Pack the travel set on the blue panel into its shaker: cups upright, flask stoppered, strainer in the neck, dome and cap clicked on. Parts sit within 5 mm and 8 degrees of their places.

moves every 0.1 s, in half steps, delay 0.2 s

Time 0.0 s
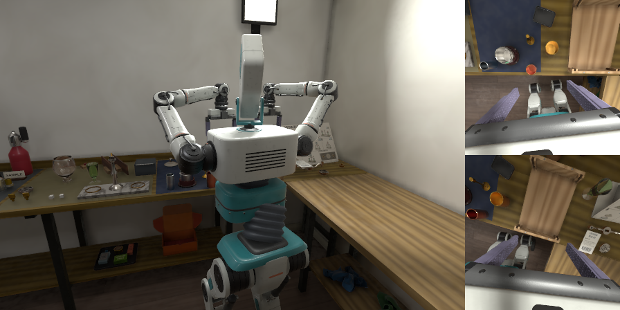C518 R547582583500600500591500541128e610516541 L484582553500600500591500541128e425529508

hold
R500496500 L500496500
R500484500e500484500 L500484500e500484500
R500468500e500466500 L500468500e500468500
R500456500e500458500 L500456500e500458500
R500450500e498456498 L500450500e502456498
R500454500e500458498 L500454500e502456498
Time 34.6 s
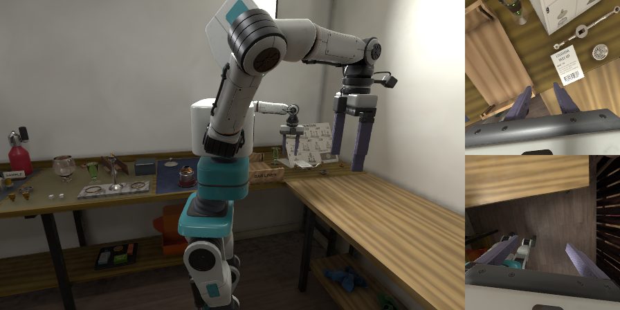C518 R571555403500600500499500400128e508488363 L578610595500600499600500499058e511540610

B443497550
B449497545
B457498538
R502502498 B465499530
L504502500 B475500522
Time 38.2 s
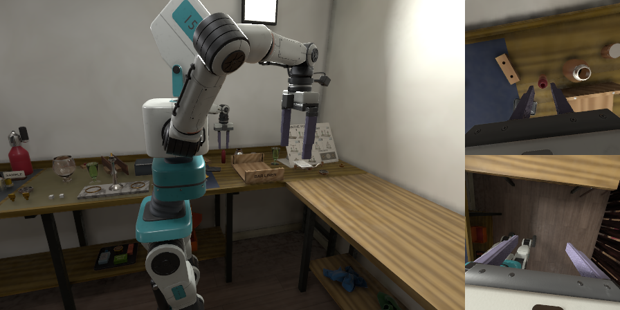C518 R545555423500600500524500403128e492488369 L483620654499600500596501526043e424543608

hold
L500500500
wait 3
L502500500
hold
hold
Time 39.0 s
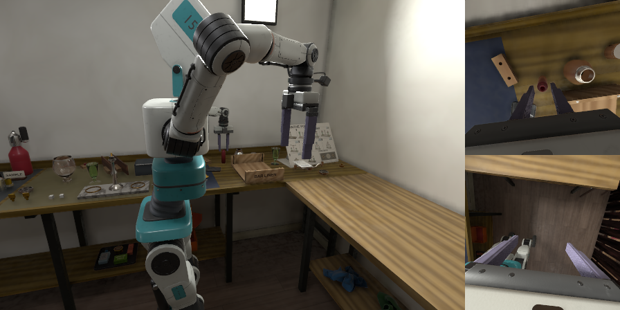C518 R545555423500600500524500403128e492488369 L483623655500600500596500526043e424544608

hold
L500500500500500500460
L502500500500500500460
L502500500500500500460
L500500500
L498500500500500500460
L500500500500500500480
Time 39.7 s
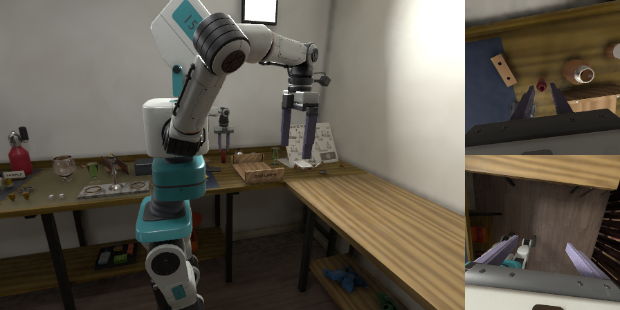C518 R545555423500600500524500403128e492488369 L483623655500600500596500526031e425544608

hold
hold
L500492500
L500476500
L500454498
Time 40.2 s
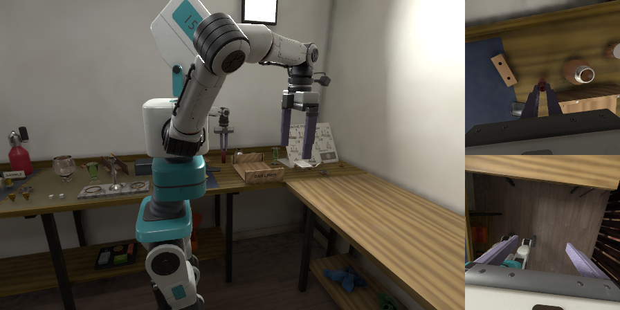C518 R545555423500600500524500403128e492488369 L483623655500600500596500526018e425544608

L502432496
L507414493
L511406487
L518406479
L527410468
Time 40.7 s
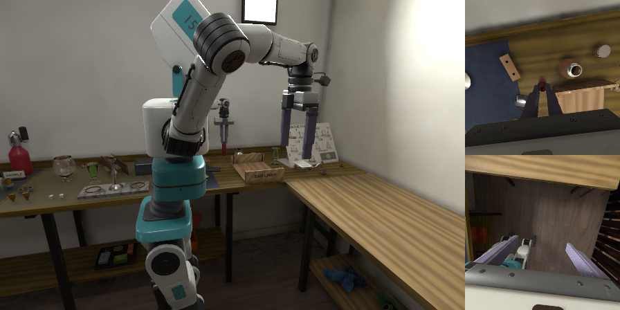C518 R545555423500600500524500403128e492488369 L484605653501600500596499526018e424543608

L540426453e524474500
L551448440e528472500
L560472429e528480500
L563492423e530484501
L565502423e532482499
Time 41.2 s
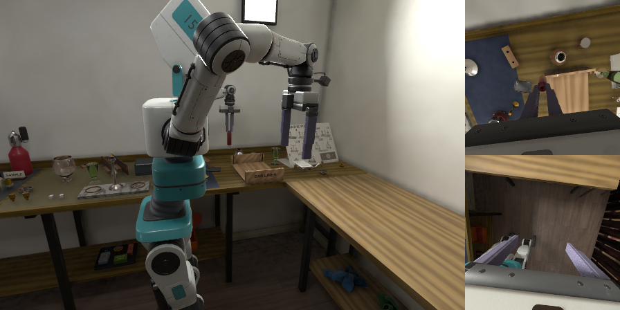C518 R545555423500600500524500403128e492488369 L496585639500600501596500526017e430536608

L565506423e534480497
L565504421
L567504422
L567506424
L565504423
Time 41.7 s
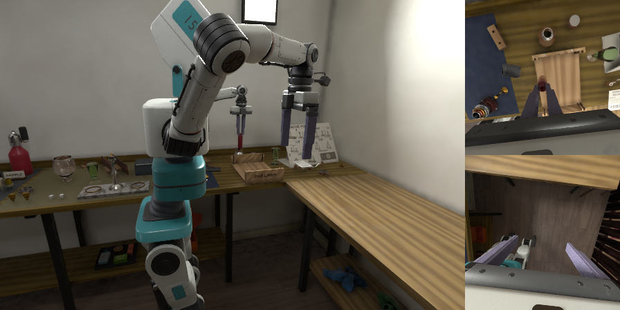C518 R545555423500600500524500403128e492488369 L514586617500600501596500526017e441531607

L565504421
L565504423
L558504433
L545502448
L529502466
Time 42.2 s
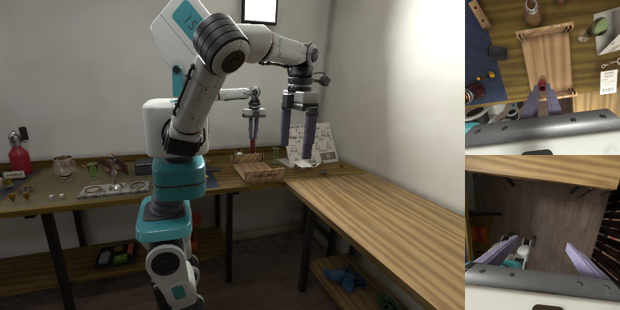C518 R545555423500600500524500403128e492488369 L531587598500600500597500526017e454527604

hold
L502500498
hold
hold
B498500500
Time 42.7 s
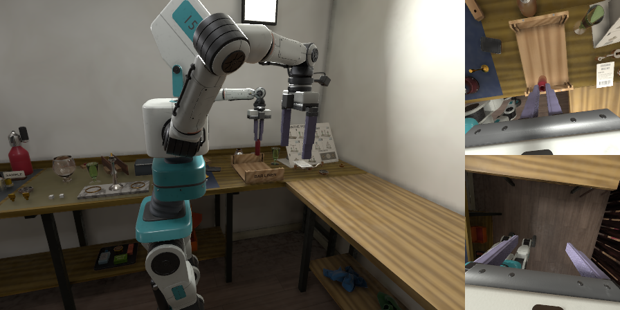C518 R545555423500600500524500403128e492488369 L536588592500600500596500526018e461526602

B492500500
B483500501
B474500501
B465500501
B457500501
B450500502
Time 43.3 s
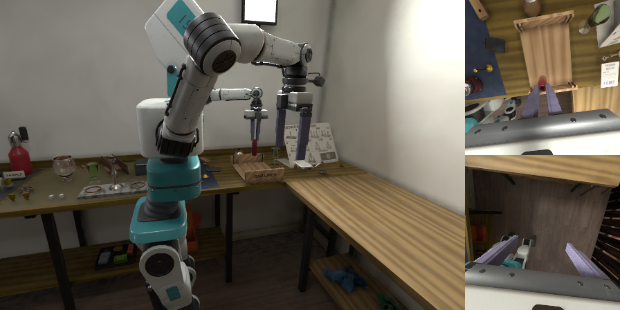C518 R539555422500600500524500403128e486488368 L529588591500600500596500526018e455526600

B445500502
B440500502
B436500502
B433500503
L498498500 B432500503
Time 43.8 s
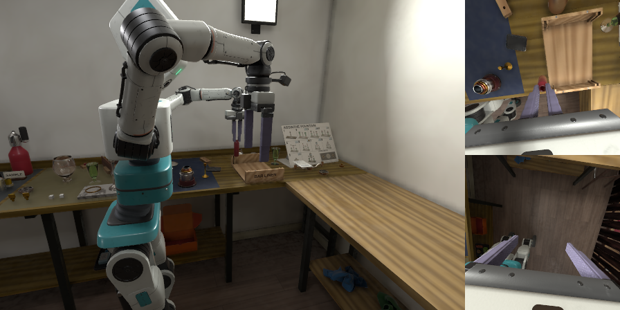C518 R508555415500600500525500403128e452488360 L497588584500600500596500527018e419526592

B432499502
B433499502
B435500502
B438500502
B443500502
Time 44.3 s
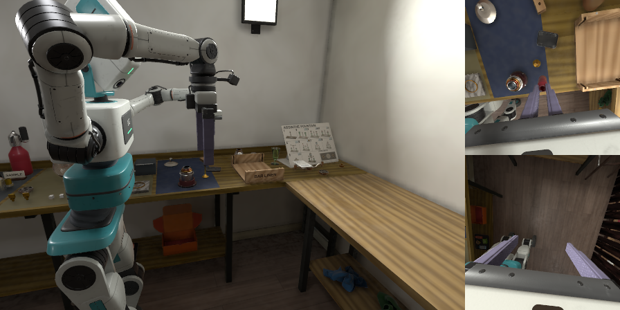C518 R472555406500600500525500403128e417488351 L459588575500600500596500528018e381526582

B449500502
B455500502
B462500502
B470500501
B479500500
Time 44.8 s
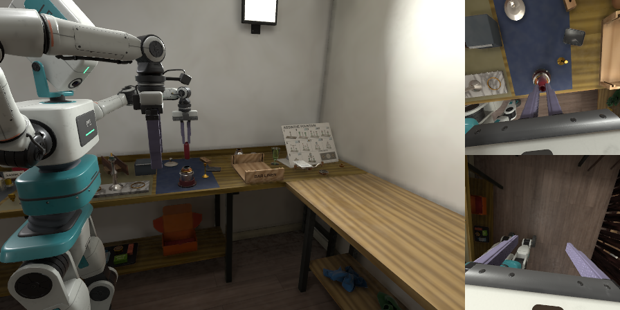C518 R444555400500600500526500404128e391488344 L430588569500600500596500529017e354526576

B488500500
hold
hold
hold
hold
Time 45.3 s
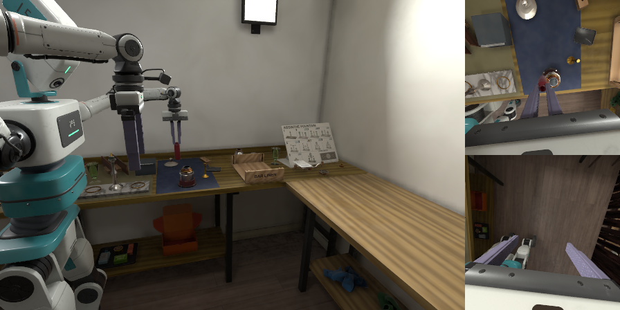C518 R436555398500600500526500404128e385488343 L422588567500600500596500529017e348526574

hold
L521494492
L543492486
L556502481
L554514481500502500500
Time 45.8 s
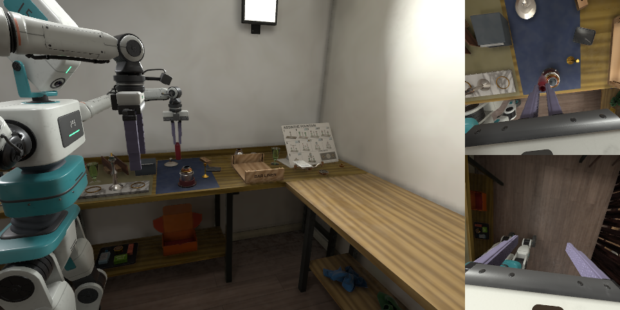C518 R436555398500600500526500404128e386488343 L426587566500600500596500529017e353525572

L533520489
L514520495
L504514498
L500508500
hold
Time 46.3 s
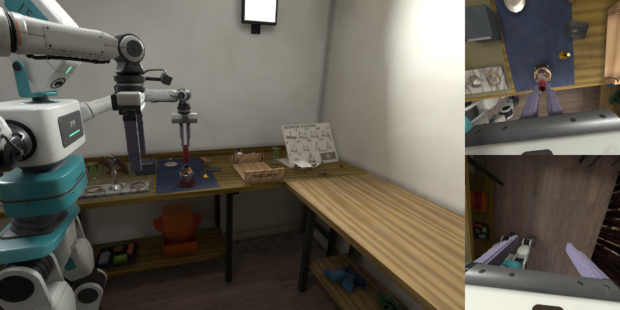C518 R437555398500600500526500404128e386488343 L435590563500600500596500528017e360526568

hold
L500500500
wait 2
L500516498
L498534498
L498542500
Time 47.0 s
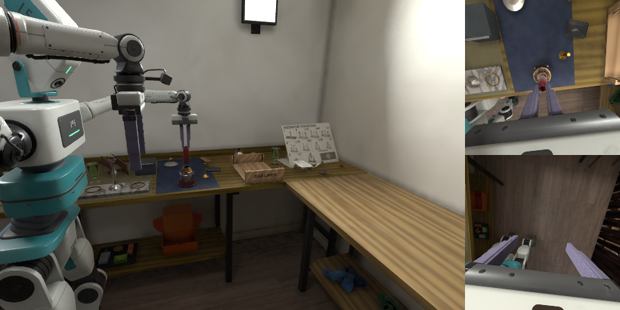C518 R436555398500600500526500404128e386488343 L435593562500600500596500528017e360527569

L500542500
L500554500
L500564500
L500564500
L500556500e504516500
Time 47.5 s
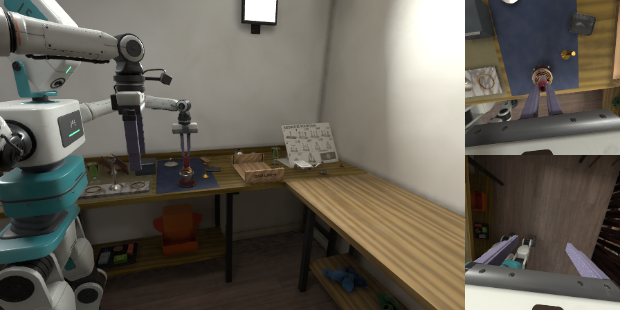C518 R437555398500600500526500404128e386488343 L435607562500600500596500528017e361533570

L500542500e504506498
L500526500e500506500
L500512500
hold
hold
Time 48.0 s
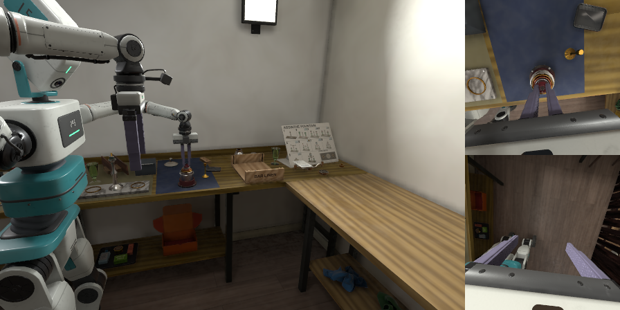C518 R437555398500600500526500404128e386488343 L435617562500600500596500528018e362535570

L500500500500500500526
hold
hold
hold
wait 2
L496484500
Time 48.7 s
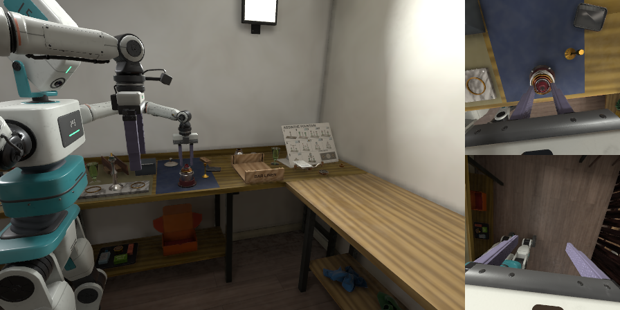C518 R437555398500600500526500404128e386488343 L435617562500600500596500528044e362536570

L490456503
L469436509
L442432519500498500500
L421440527
L409454532500498500500
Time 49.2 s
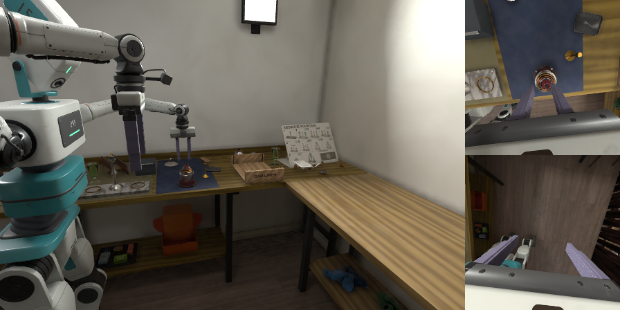C518 R437555398500600500526500404128e386488343 L430607564500600500596500528044e358533571

L401468533500496502500
L397478533
L397486535500498502500
L396490537500498502500
L395494535500498502500
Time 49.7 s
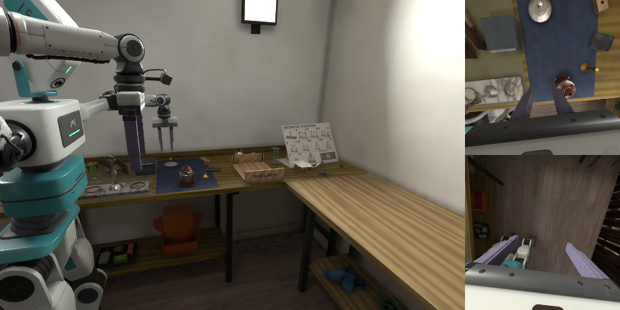C518 R437555398500600500526500404128e386488343 L404597573501600500595499531044e332533579

L395498535500498502500
L395498535500496502500
L394498537
L396498537500498502500e426552473
L397498535500498502500e427552467
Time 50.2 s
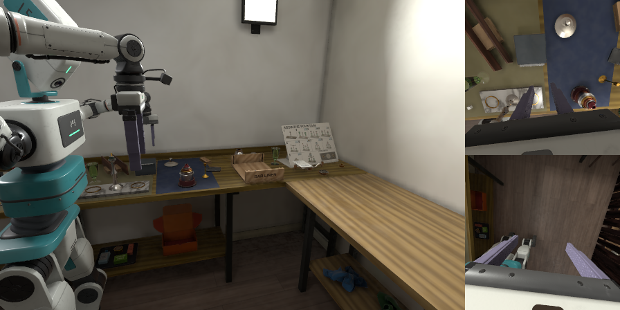C518 R437555398500600500526500404128e386488343 L372595583501600500594499533044e299547577

L395498535500498502500e431534464
L395498535500498504500e425510459
L394498537500496502500e426490455
L394496537e428480451
L397496535500498502500e432468450
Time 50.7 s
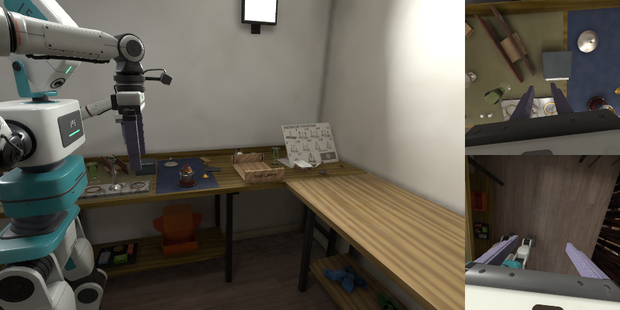C518 R437555398500600500526500404128e386488343 L344595593501600500593499536044e278554566

L397498535502498502500e438458448
L397498535502498502500e444448449
L397496535500498500500e454440448
L397496535500496500500e464450453
L397496535e475480466
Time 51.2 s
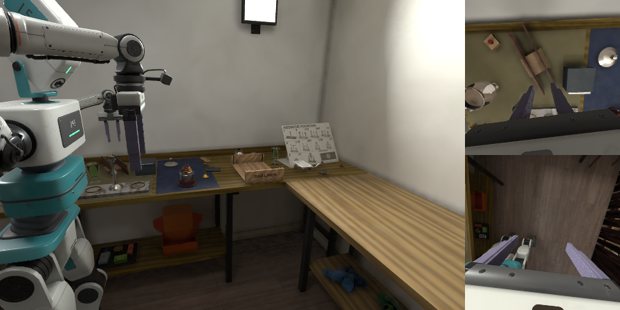C518 R437555398500600500526500404128e385489343 L315594603501600500593500537044e262542552

L397500535
L397506535502498502500
L397514535502496502500
L400522535
L403534534500498502500e498512496
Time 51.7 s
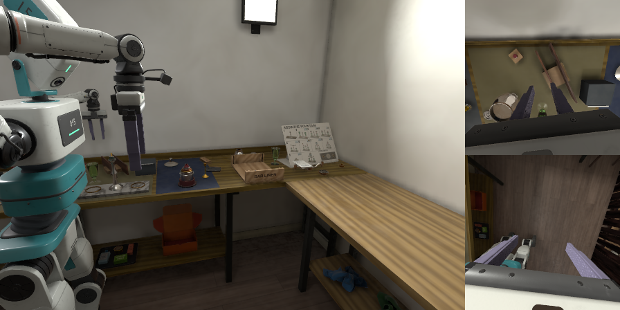C518 R436555398500600500526500404128e386488343 L286594613501600500592499540044e257539544

L409548530500496502500e502524504
L421564527
L434580524502498500500
L448592520
L467598515502498502500
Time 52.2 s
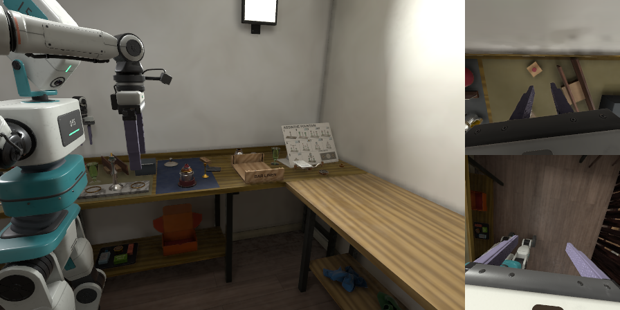C518 R436555398500600500526500404128e386488343 L264607620501600499591500542044e257543545

L483588511e509542509
L492568505
L498544502
L500522500
L500510500500498500500
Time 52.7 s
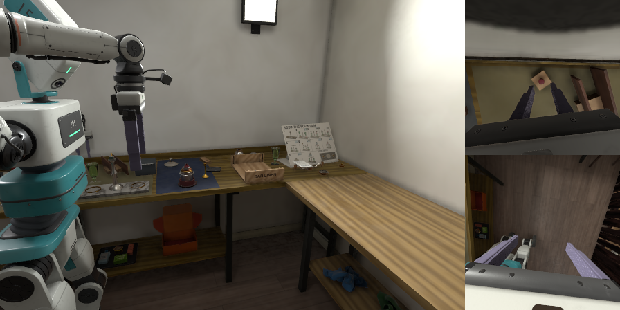C518 R437555398500600500526500404128e386488343 L257630622500600500590500543044e260553548

L500504500
L502502500
hold
hold
hold
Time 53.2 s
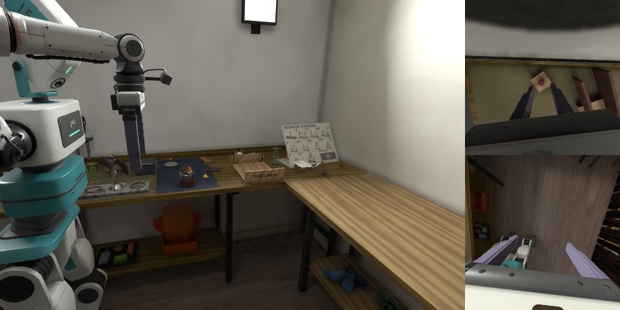C518 R437555398500600500526500404128e385488343 L257632622500600500590500544044e260554548

L496518504
L493534505
L495536506
L498528504
L500516502
L500506500
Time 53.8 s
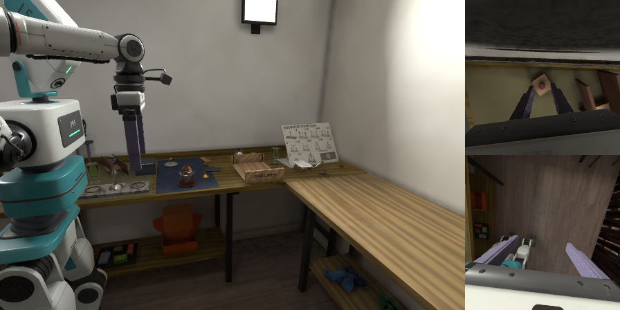C518 R437555398500600500526500404128e385488343 L256638623500600500590500544044e262557550

hold
hold
L500498500500500500460
L500498500500500500460
L500500500500500500460
L500500500500500500463
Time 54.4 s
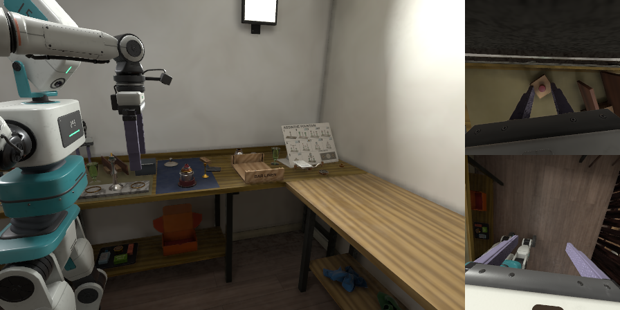C518 R437555398500600500526500404128e386488343 L256640623500600500590500544044e262558550

hold
hold
L500498500
L500484500
L502464498
L504438498500502500500e489474489
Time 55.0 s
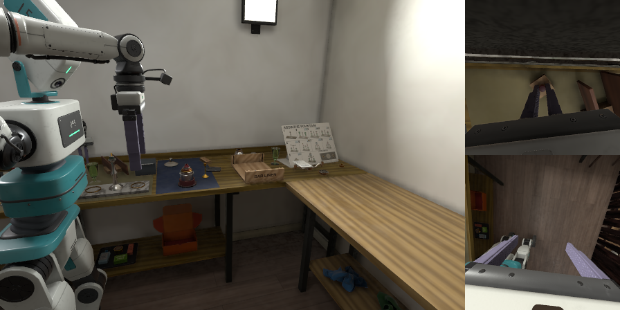C518 R437555398500600500526500404128e385488343 L256639623500600500590500544017e262557550

L508416497e487468487
L517404493500502500500e487458489
L527400490e489456489
L537402487498504500500e491460489
L550408482e495464492
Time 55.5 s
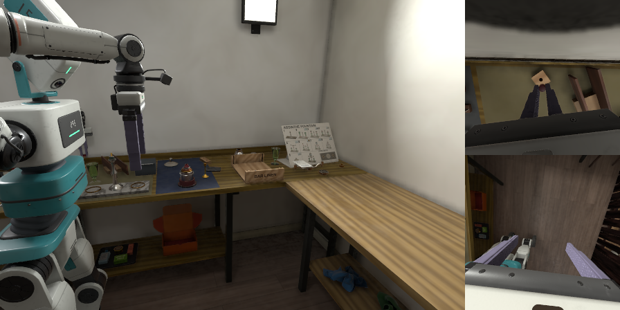C518 R436555398500600500526500404128e385488343 L258621623500600501591500542017e259549547

L564420478
L577432475498502498500
L585448471498504498500
L593462468
L597478466500502500500e504500504
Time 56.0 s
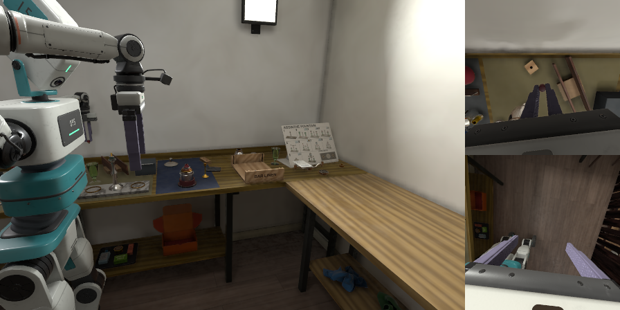C518 R436555398500600500526500404128e386488343 L273597618500600501592500540017e257540545

L601488467500504500500e509502513
L603496467e514504521
L603504467498502498500
L601506467498502498500e520488526
L601506467498504498500e526474528
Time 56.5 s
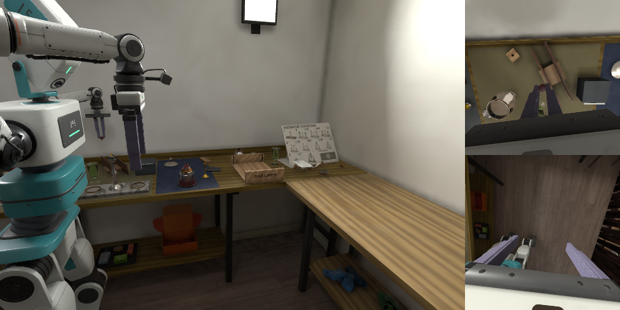C518 R437555398500600500526500404128e385488343 L300591608499600501593501538017e259538547

L601508465e531486535
L601508465500502498500
L601506467500504498500
L601506467
L601506467500502500500
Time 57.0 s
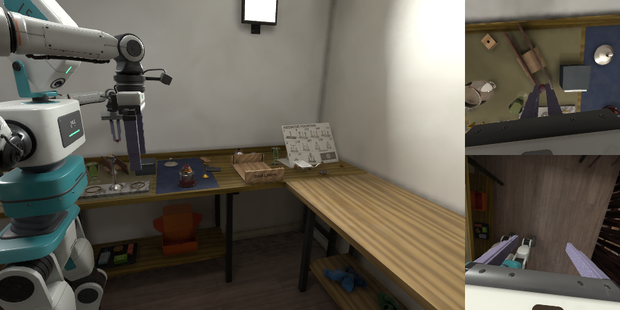C518 R437555398500600500526500404128e385488343 L328593599500600501593500536017e267535556

L601506467500502500500
L601506467500504498500
L601506467
L601506467500502498500
L601506467500502500500
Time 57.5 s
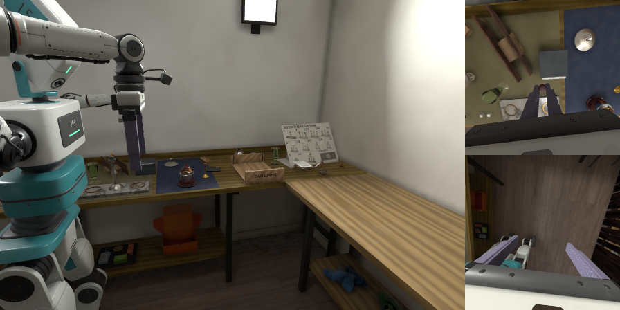C518 R437555398500600500526500404128e385488343 L359595589500600501595500532017e289538573

L601506467500504500500
L601508467
Re500500500 L599508467500502498500e599520515
L601506467500502498500
L601506467500504498500
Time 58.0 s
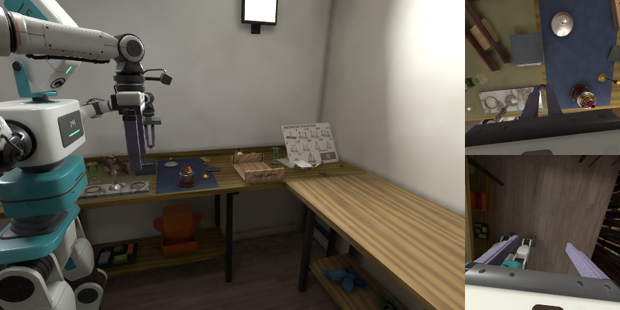C518 R437555398500600500526500404128e385488343 L387597579499600500595501530017e317546580

L599510467
L601512467500502498500
L599514467500504498500
L597520468
L591524470502502498500
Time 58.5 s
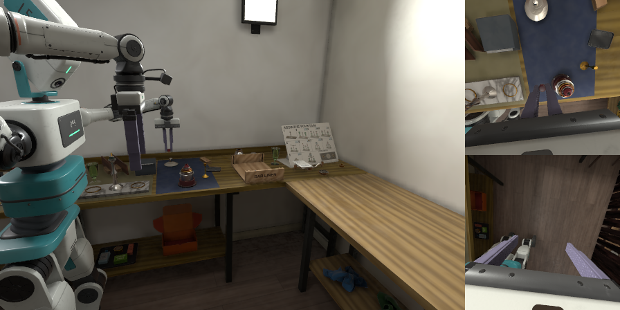C518 R437555398500600500526500404128e385488343 L412599571499600499596501528017e340549579

L568526478
L541524488
L518518496
L506512499
L502508500
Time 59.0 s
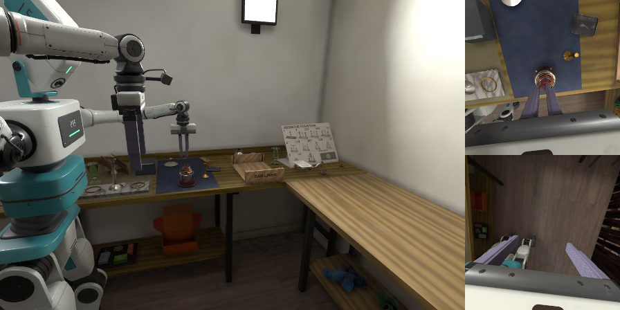C518 R437555398500600500526500404128e385488343 L433605564499600500596501526017e360551571

hold
hold
L500500500
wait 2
L504512496
L508524495
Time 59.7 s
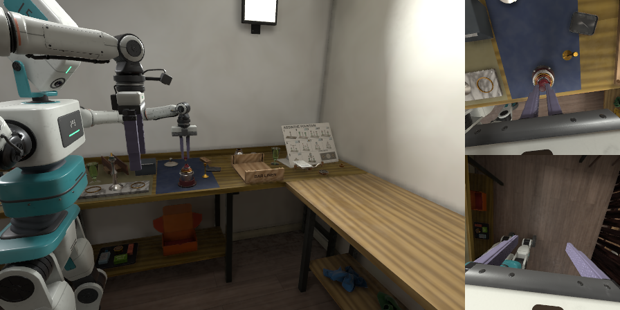C518 R437555398500600500526500404128e385488343 L434607563500600500596500526017e360552570

L506528497
L502524498
L500520500
L500518500
L500520500
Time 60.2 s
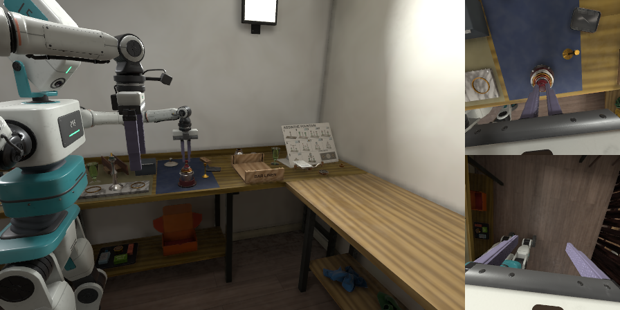C518 R437555398500600500526500404128e385488343 L435612563500600500596500526017e361554570

L500520500
L498528502
L498534502
L498534502
hold
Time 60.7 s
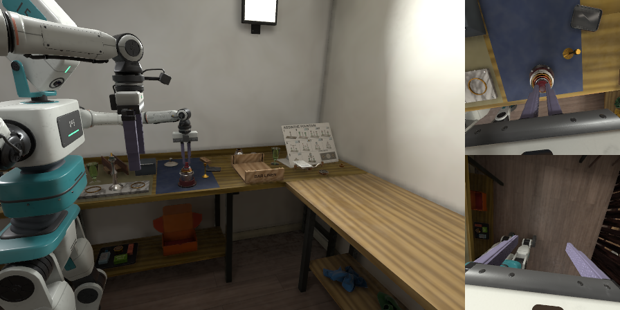C518 R436555398500600500526500404128e386488343 L435615562501600500596499526017e361555570

hold
L496524502
L496516502
L498508504
L498500502
hold
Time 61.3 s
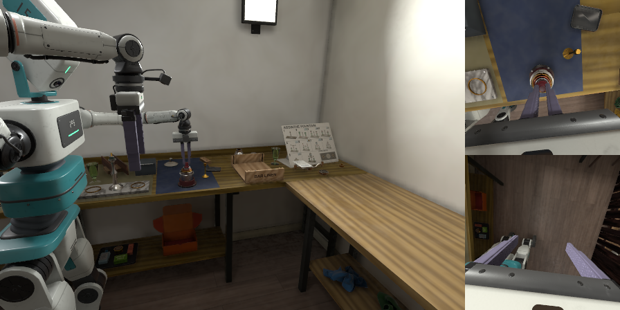C518 R436555398500600500526500404128e386488343 L435614562501600500596499526017e361555570

hold
hold
L500500502500500500540
L500500502500500500540
L500500500500500500540
L500500500500500500540
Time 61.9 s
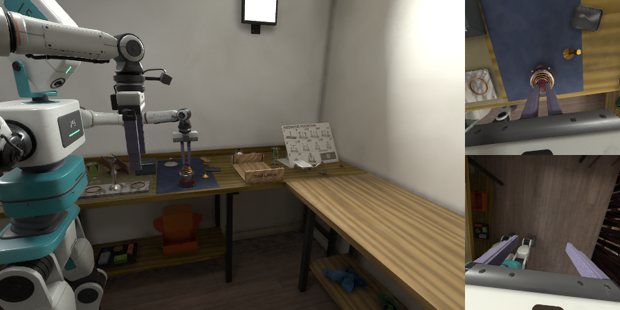C518 R437555398500600500526500404128e385488343 L435614563500600500596500526017e361555570

L500500500500500500525
hold
hold
hold
L498486502
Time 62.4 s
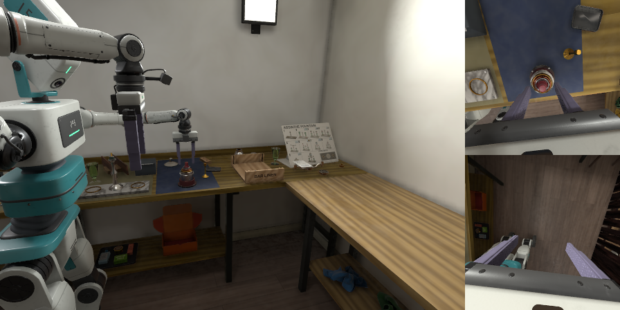C518 R437555398500600500526500404128e385488343 L435614563500600500596500526063e360555570

L493462505
L476448520
L454448540
L439458555
L430476562
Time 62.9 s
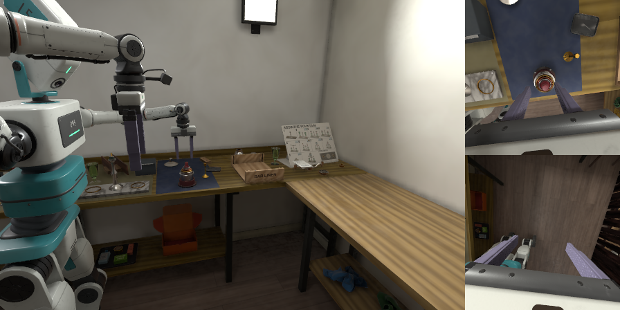C518 R437555398500600500526500404128e386488343 L430605567501600500596499526063e356551573

L426492566
L424500568
L424506566
L426508566
L426512566
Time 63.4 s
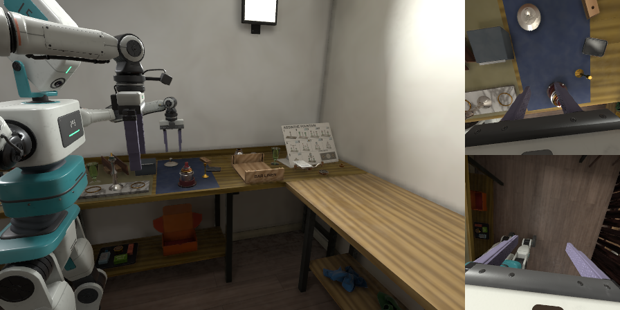C518 R437555398500600500526500404128e386488343 L411602584501600500596499526063e340549579

L426514566
L428516566
L428516564500500502500
L435514556
L450512546
